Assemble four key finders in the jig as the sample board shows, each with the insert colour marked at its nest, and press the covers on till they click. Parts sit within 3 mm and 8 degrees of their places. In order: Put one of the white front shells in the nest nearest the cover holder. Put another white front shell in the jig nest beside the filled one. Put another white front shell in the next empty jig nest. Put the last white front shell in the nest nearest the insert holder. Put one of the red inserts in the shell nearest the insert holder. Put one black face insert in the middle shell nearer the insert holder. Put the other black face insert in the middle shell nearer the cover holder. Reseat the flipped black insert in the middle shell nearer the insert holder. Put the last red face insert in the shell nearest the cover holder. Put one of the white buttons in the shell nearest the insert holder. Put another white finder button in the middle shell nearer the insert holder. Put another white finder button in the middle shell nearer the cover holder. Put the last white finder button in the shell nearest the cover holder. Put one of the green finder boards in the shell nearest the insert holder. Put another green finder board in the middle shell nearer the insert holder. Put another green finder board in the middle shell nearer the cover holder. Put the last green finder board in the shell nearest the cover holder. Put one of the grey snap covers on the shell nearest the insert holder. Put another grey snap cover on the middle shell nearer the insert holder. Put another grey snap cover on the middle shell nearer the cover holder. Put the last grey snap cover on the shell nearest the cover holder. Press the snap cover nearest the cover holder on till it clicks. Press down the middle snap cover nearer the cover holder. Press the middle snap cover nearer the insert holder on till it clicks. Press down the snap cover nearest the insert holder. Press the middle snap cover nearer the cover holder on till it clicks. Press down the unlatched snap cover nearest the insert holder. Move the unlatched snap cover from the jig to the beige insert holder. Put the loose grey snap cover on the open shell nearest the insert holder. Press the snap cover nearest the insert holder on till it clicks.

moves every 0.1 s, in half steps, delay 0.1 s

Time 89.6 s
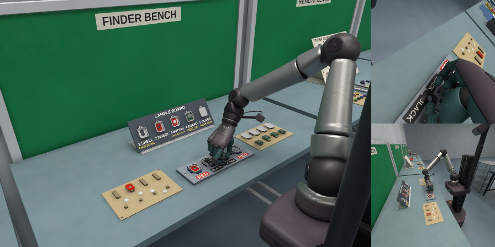C527 R531651467500600499437499422020t517523606i517571607m506544574r490540566l479539559e608549456

hold
R502510498500508500500t500504500i500497500
R502520498500514500500t499502500i500498500m500500499r500500499
R502524498500514500500t500503500i500497500m500500501r499500500
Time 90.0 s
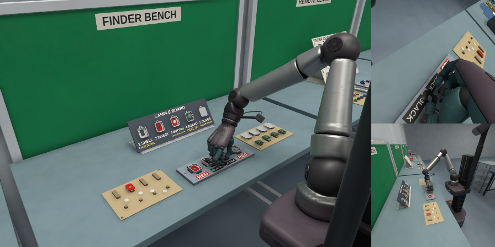C527 R531651467500600500436500423017t517524606i517570607m506544574r490540566l479539559e608549455

R502522498t500501500m500500499r500500499
Rm500500501r500500501
Ri500498500m500500499r501500500
Rt500503499i501496499m500500497r500500497l501500497
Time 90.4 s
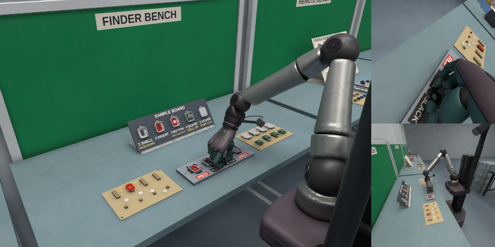C527 R531654467500600500432500427015t517526606i517568607m506544574r490540566l479539559e608550456

hold
Rt500504499i500496499m500500497
Rm500500497r500500497l500500498
Rt500503500i500498500m500500497l500500498
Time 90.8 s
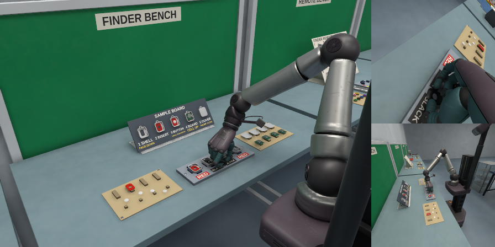C527 R531654467500600500432500427010t517528605i518563606m506544570r490540563l479539557e608550456

Rt500503500i500498500m500500497r500500497l500500498
Rt500502500m500500497l500501498
Rt500503499m500501498r500501498
Ri500496499l500501499
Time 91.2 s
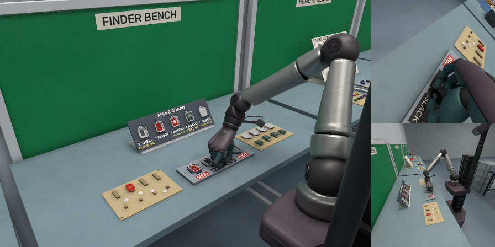C527 R531654467500600500432500427009t517529606i518563607m506544566r490540560l479540554e608550456

R500498498t500503499i501496499l500501499
R500494498m500500499r499501499
R503484496498500498500
R498472486497502495500t500502499i500497499
R486464461489504490500m500500501r500500501l501500501
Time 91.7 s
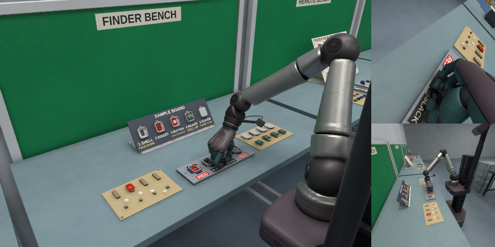C527 R531654467500600500432500427009t517530607i518563608m506544565r490541558l478541553e608549456

R469462438484506485500m500500502
R450468419479506480500r500500502
R435476411475506478500m500500502l500499501
R427484410475506478500
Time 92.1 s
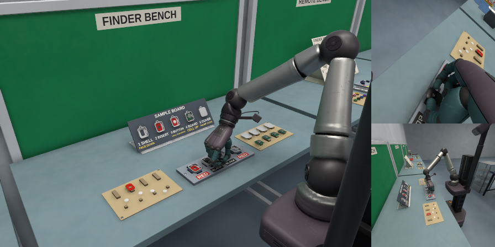C527 R527648460507599493430499429009t518530607i518563608m506544567r490541559l479541554e604547453

R421488411475508478500
R419492412475508478500
R417496412475508478500
R416500414475508478500
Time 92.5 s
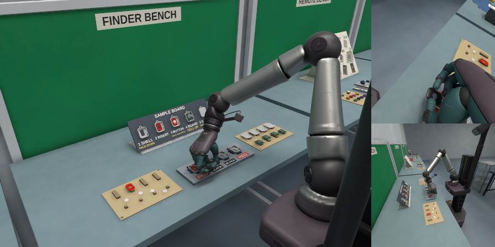C527 R515646445518596479427499431009t518530607i518563608m506544568r490541560l478540554e594549457

R414502416475508480500
R412504417475508480500
R411506419475508480500
R409510421475508478500
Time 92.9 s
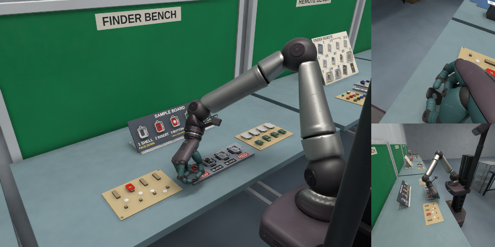C527 R502646432528589465424498434009t518530607i518563608m506544568r490541560l478540554e580554463

R409514425475508478500
R407520433475508478500
R414524444477508480500
R429528464478506482500
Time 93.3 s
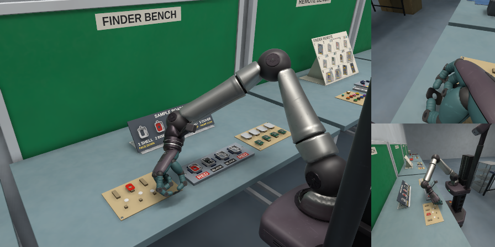C527 R488648419537579452422499438009t518530607i518563608m506544568r490541560l478540554e564563467

R450526482482506485500
R473518494
hold
hold
